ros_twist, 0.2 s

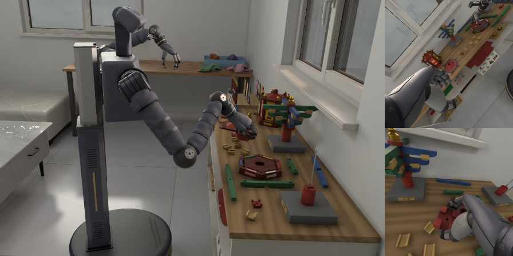R 572 -198 125, 29 29 -91, 72 -70 1, 51, tips 15 11 125, 24 77 126, 6 77 126, -10 42 56, -22 42 51. L 341 400 333, 0 -1 -100, -83 56 0, 43, tips 15 -18 124, 21 -76 125, 4 -76 125, -12 -77 122, -27 -79 109. Base. Camera -67 -1534 694, 26 90 -35, 96 -26 3

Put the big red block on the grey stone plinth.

right_twist: {linear: {x: -0.089, y: -0.211, z: 0.069}, angular: {x: 0.01, y: 0.00, z: -0.58}}
right_gripper: {position: 0.036}
right_thumb: {thumb_x: 0.000, thumb_y: 0.000, thumb_z: 0.000}
right_index: {index_x: 0.000, index_y: 0.000, index_z: 0.000}
right_middle: {middle_x: 0.000, middle_y: 0.000, middle_z: 0.000}
right_ring: {ring_x: 0.000, ring_y: 0.000, ring_z: 0.000}
right_little: {little_x: 0.000, little_y: 0.000, little_z: 0.000}
left_twist: {linear: {x: 0.000, y: 0.000, z: 0.000}, angular: {x: 0.00, y: 0.00, z: 0.00}}
left_gripper: {position: 0.044}
left_thumb: {thumb_x: 0.000, thumb_y: 0.000, thumb_z: 0.000}
left_index: {index_x: 0.000, index_y: 0.000, index_z: 0.000}
left_middle: {middle_x: 0.000, middle_y: 0.000, middle_z: 0.000}
left_ring: {ring_x: 0.000, ring_y: 0.000, ring_z: 0.000}
left_little: {little_x: 0.000, little_y: 0.000, little_z: 0.000}
cmd_vel: {linear: {x: 0.000, y: 0.000}, angular: {z: 0.00}}
